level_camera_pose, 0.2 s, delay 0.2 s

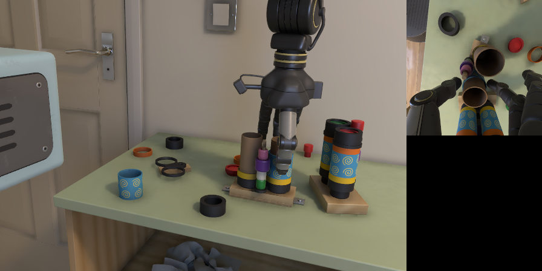R 164 266 731, 0 100 2, 8 -2 100, 56, tips 0 -40 176, 30 108 169, 0 39 179, -30 108 169. Camera 1144, 1 30 95, 100 -3 0
R541567433500600502508498600056t500500500i500500500m500500500r500500500

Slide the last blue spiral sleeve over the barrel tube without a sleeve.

R541564433500600502508498600059t500497500i500515489m500502500r500515489
